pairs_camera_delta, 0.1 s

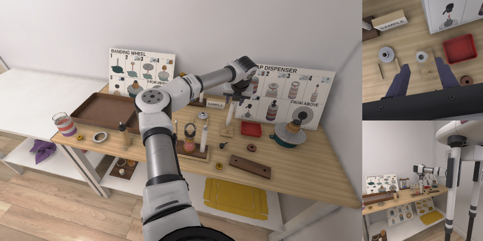R 248 -88 788, 12 42 90, 95 20 -22, 48. Base. Head 13 44. Camera 662, 0 -72 -69

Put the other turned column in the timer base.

position x=+5 y=+6 z=+27 grip=+1 | base forward=+0 left=+0 turn_left=+0.0 | head pan=-0.1 tilt=+0.0
